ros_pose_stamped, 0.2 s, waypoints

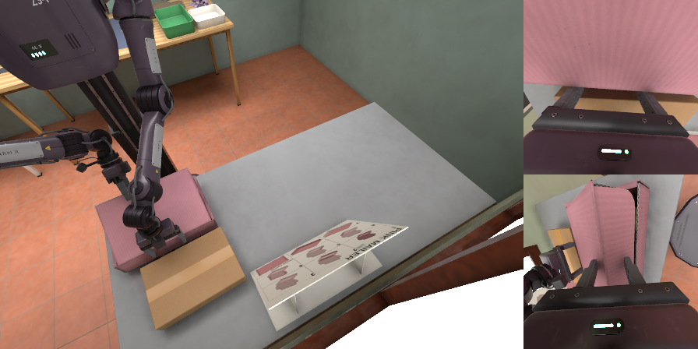R 308 -62 150, 56 -1 -83, -83 2 -56, 49. L 524 -9 65, 11 0 -99, 1 100 0, 100. Base. Camera 929 186 885, -51 23 -83, 47 88 -4
right_pose: {position: {x: 0.3085, y: -0.0616, z: 0.1505}, orientation: {x: -0.670, y: 0.682, z: -0.209, w: 0.206}}
right_gripper: {position: 0.0490}
left_pose: {position: {x: 0.5243, y: -0.0093, z: 0.0649}, orientation: {x: 0.006, y: 0.998, z: 0.001, w: 0.055}}
left_gripper: {position: 0.0996}
base: {forward: 0.0000, left: 0.0000, turn_left: 0.000}

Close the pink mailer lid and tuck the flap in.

right_pose: {position: {x: 0.3128, y: -0.0600, z: 0.1418}, orientation: {x: -0.668, y: 0.680, z: -0.215, w: 0.212}}
right_gripper: {position: 0.0485}
left_pose: {position: {x: 0.5233, y: -0.0091, z: 0.0645}, orientation: {x: 0.009, y: 0.999, z: 0.001, w: 0.054}}
base: {forward: 0.0000, left: 0.0001, turn_left: 0.000}
